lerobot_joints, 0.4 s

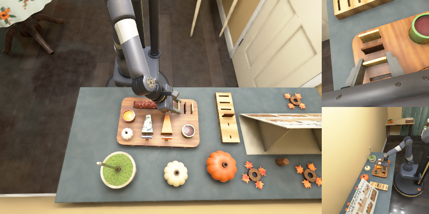R joints -19 18 101 49 55 -95, 413 266 53, 4 66 -75, 100 -5 1, 46. Torso joints 256. Base. Camera 724 166 734, -41 3 -91, 1 100 2
{"j1.pos": -18.9, "j2.pos": 17.6, "j3.pos": 100.8, "j4.pos": 48.8, "j5.pos": 54.5, "j6.pos": -95.3, "grip.pos": 42, "t1.pos": 255.7, "forward.pos": 0.0, "left.pos": 0.0, "turn_left.pos": 0.0}

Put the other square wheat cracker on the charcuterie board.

{"j1.pos": -19.0, "j2.pos": 17.6, "j3.pos": 100.6, "j4.pos": 48.7, "j5.pos": 54.6, "j6.pos": -95.1, "grip.pos": 52, "t1.pos": 255.7, "forward.pos": 0.1, "left.pos": -0.1, "turn_left.pos": 0.0}
